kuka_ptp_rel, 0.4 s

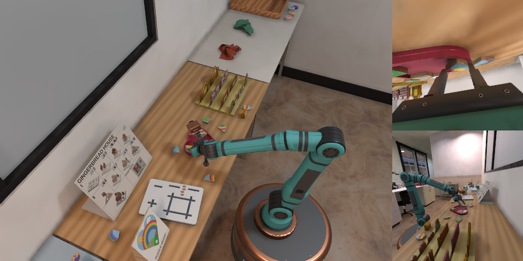R joints 4 -13 128 -54 37 76, 606 -148 36, 54 -53 -66, 70 72 0, 50. Base. Camera 454 975 1453, 7 -66 -75, -99 -12 1

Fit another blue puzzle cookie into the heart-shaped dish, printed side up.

PTP_REL {A1 0.13, A2 -0.06, A3 -0.01, A4 0.54, A5 -0.29, A6 -0.23}
GRIP(55.0)
